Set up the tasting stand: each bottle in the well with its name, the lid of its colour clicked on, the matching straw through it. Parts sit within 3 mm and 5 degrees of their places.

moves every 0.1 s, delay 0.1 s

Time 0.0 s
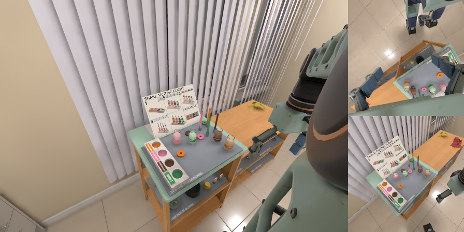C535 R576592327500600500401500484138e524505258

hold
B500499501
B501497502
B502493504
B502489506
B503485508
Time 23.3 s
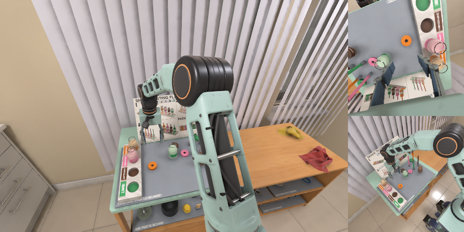C535 R475633388499600502401499484074e514526317

R545505510
R539506509499501500500
R526508506
R515509504
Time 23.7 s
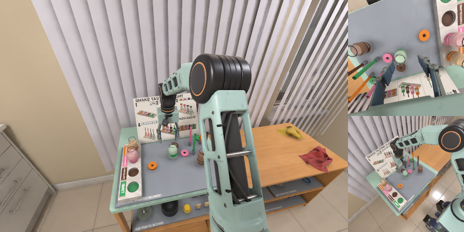C535 R491635392499600500401499485074e520526319

R506505501
R502501500
R500500500
hold
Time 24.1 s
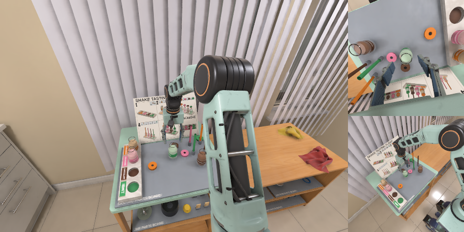C535 R496637393499600500401499485074e521527320

hold
hold
R500512500
R500526500
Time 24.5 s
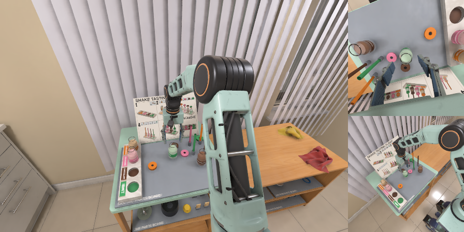C535 R495639393499600500401499485074e521527321

R500538500
R500542500500500500487
R500534500
R500523500
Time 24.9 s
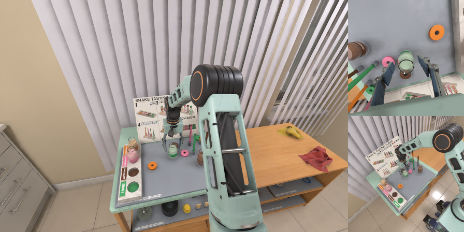C535 R496655393499600499401499485067e520534326

R500511500
hold
hold
R500499500500500500480
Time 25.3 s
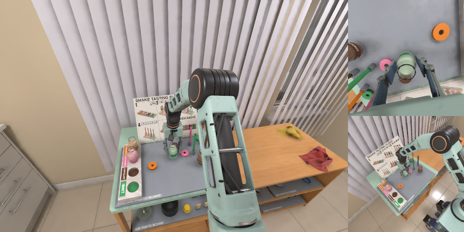C535 R496658393499600499401499485061e520535328

hold
hold
R500500500
hold
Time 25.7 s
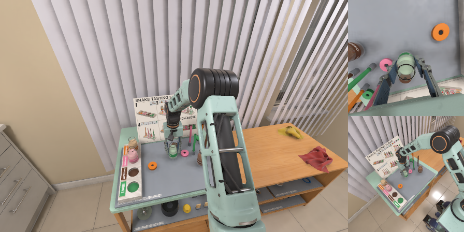C535 R496658393499600499401499485050e519535328

hold
R500499500
R500492500e504496497
R500483500e505492493
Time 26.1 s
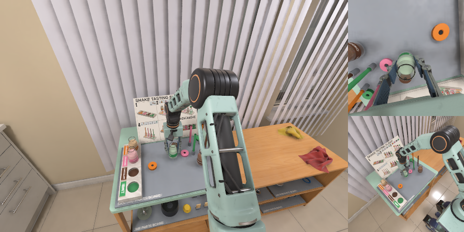C535 R496658393499600499401499485050e520535328

R500474500e503489490
R500472500e502489489
R500481500e501493493
Re501498498
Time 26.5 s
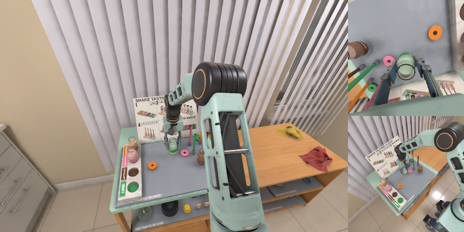C535 R496648393499600500401499485050e521531324

hold
hold
R493494492
R484489483
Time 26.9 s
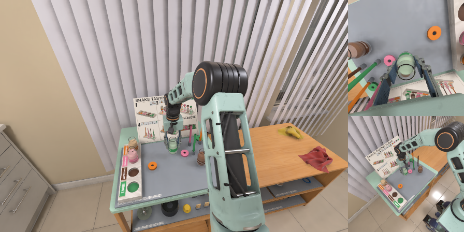C535 R495647392499600499401499485050e521530323

R475489473
R470493467
R468496465
R466497464
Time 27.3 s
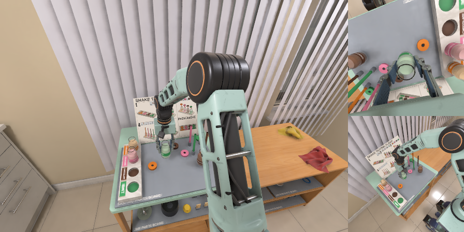C535 R484644380499600500401499485050e517525317

R466498464
R467499464
R468500464
R467502464
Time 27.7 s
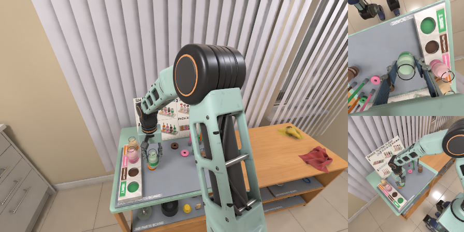C535 R468643363499600500401499485050e510519307

R467503464
R468504465
R471505468
R475507473
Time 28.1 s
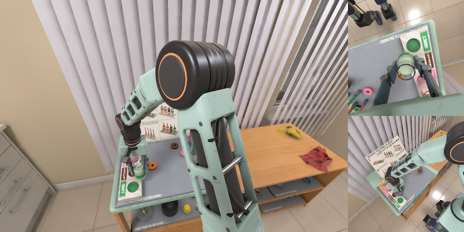C535 R456645349499600500401499485050e505518304

R483508481
R490507490499500500500
R496503496
hold
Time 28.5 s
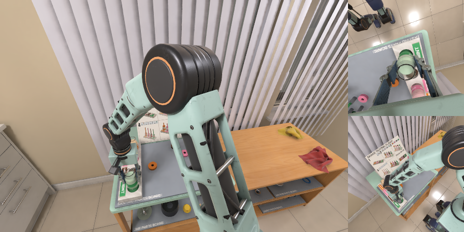C535 R449648342500600499401500485050e500519302

hold
hold
R501504500
R501507500
R500508500
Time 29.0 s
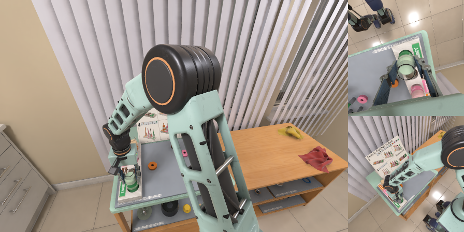C535 R450649342500600498401499485050e500520303

R500507500
R500508500
R500507500
R500505500
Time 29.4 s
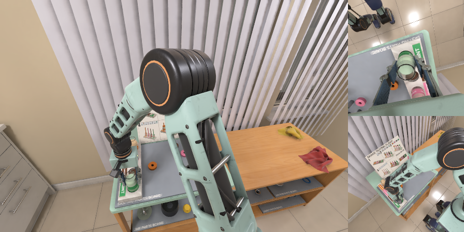C535 R449653342500600498401499485050e498521305

R500502500
R501501500
hold
hold
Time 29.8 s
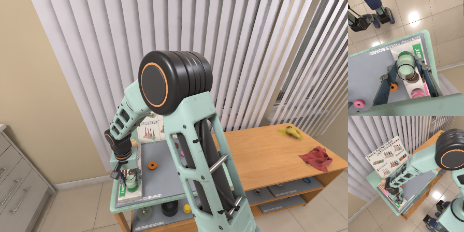C535 R449654342499600499401499485050e498522305

R500500500500500500517
hold
hold
hold
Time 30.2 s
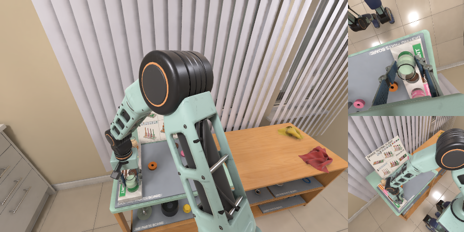C535 R449654342499600499401499485066e498521305

hold
hold
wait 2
R500486500
R501470500500500500506
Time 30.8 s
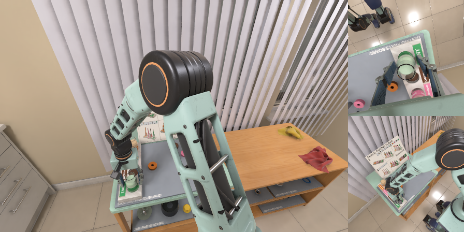C535 R450652342499600499401499485067e499521304

R503456501
R507454503
R522463510
R538478517
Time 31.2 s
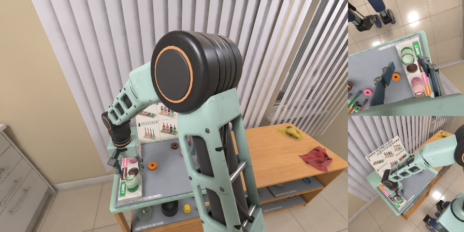C535 R454634344499600499401499485073e507514296

R547488522
R549493522
R549496521
R548498522
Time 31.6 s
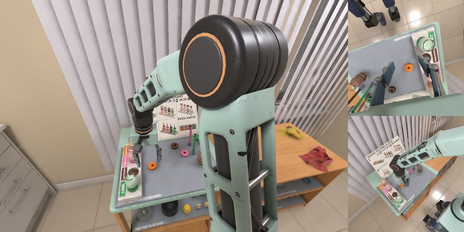C535 R475630353499600499401498485073e515511293

R549500523
R549501522
R550502522
R549502522
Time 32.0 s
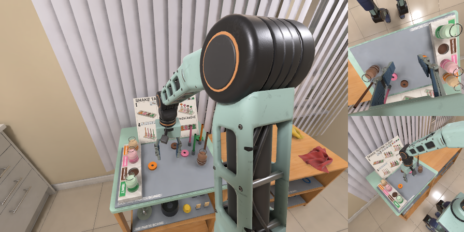C535 R493630362499600499401498485073e520511294

R548503521
R549504521501500499500
R549506522e518507514
R547507522
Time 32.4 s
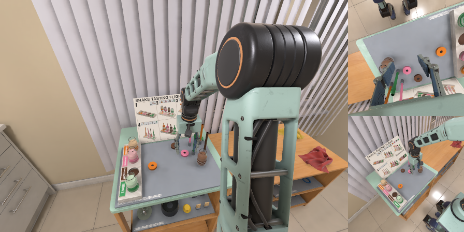C535 R517632373499600499401499485073e528514301

R545508520
R538509517
R527509512
R516508507
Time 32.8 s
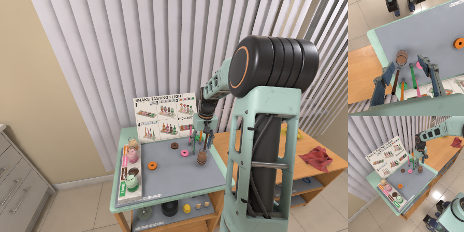C535 R534636380499600499401499485073e534518307

R508505503
hold
R500500500
hold
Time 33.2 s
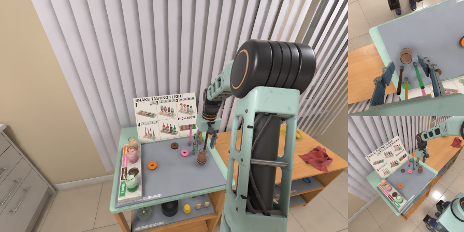C535 R536637381499600500401499485073e535519308

hold
hold
R500512500
R500526500
R500538500
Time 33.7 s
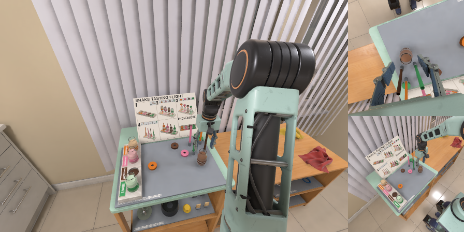C535 R536639381499600500401499485073e535519309

R500542500500500500487
R500535500
R499524500
R499511499
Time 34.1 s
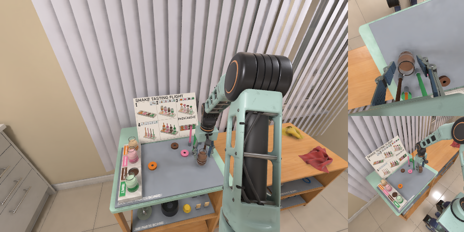C535 R536656381499600499401499485060e536526318

R500503499
hold
R500500500500500500480
R500500500
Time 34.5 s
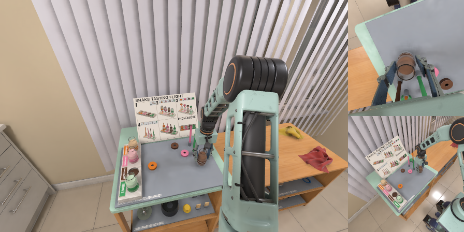C535 R536658381499600500401499485060e536527319

hold
hold
hold
hold
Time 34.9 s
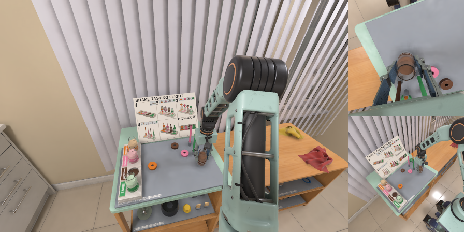C535 R536658381499600499401499485050e536527319

R500498500
R500491500
R500483500
R500475500
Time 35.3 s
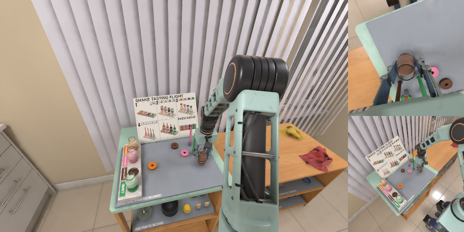C535 R536657381499600499401499485050e536526318

R500472500
R500482500
R500494500
hold
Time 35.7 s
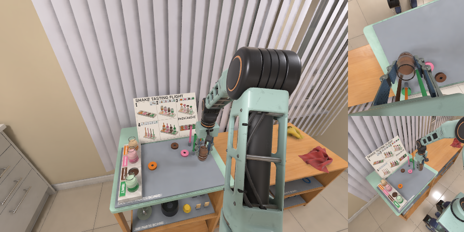C535 R536647381500600500401499485050e535522313

hold
R486494497
R471490494
R457490491
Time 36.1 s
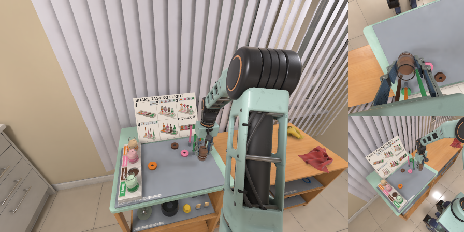C535 R533647380499600499401499485050e534521312

R449493489
R446495489
R446497488
R446498489
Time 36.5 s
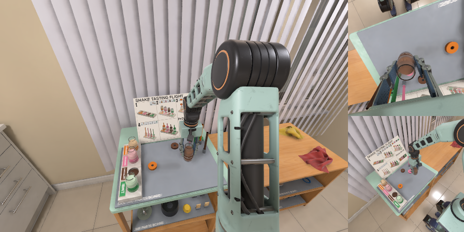C535 R513643376500600500401500485050e526519309

R447499489
R447500489
R446500489
R446501489
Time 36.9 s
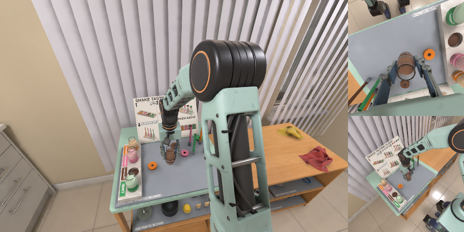C535 R490643371500600499401500485050e516519308

R446502488
R445503488
R446504489
R451505489
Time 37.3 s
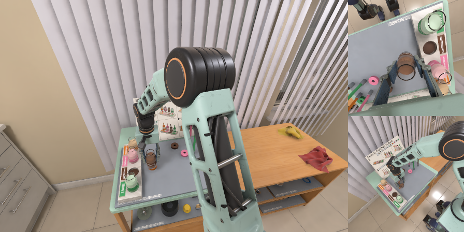C535 R466644366500600499401500485050e506521309

R456506491
R468507493
R481507496
R493504499
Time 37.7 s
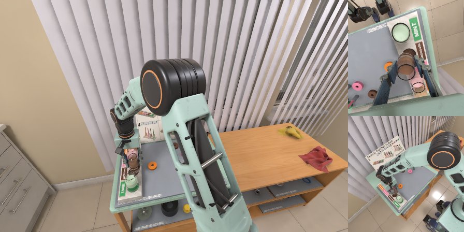C535 R447647362500600499401500485050e496527311

R498501500
hold
hold
R501503500
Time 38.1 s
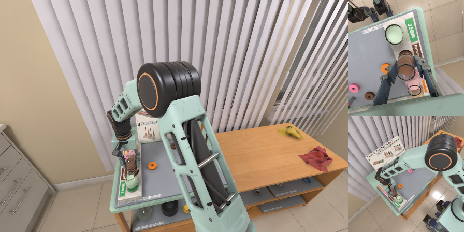C535 R445648362499600499401499485050e495527311

R501507499
R500508499499500500500
R500507500
R500507501
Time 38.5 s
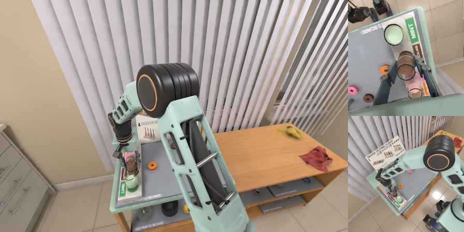C535 R445652361499600498401499485050e494528313

R500507500
R500505500
R500503500
hold
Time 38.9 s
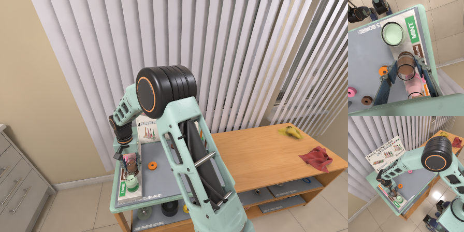C535 R445654361499600498401499485050e494529314

hold
hold
R500500500500500500517
hold
hold
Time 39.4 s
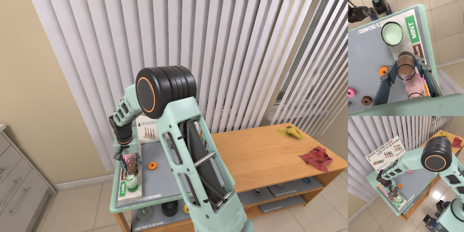C535 R445654362499600498401499485054e494530314

hold
hold
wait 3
R500487500
R501473500
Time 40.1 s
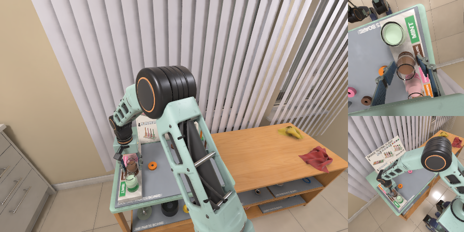C535 R445654362499600498401499485067e494530314

R502460500
R505458502
R518467511
R533481520500500500500
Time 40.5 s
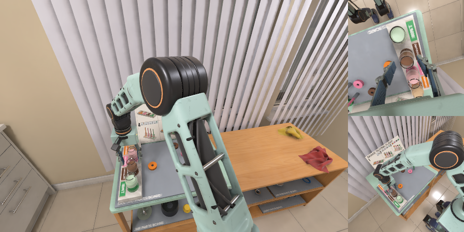C535 R447637363499600499401499485067e500522308

R542493525
R542502524
R532519519
R520535512
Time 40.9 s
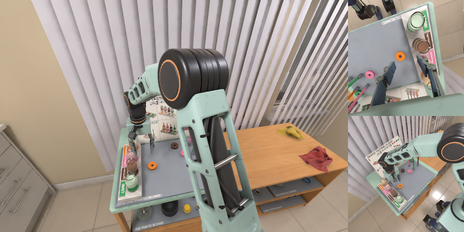C535 R462634371499600499401499485067e506521309

R509540506501500499500e499513518
R503537501
R500527500
R500518499
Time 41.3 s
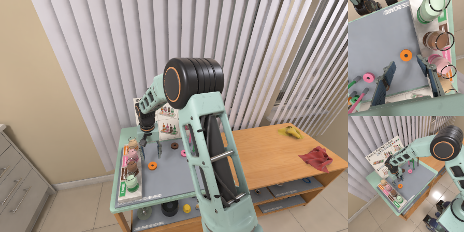C535 R468650375499600499401499485067e506527317

R500508499
hold
hold
hold
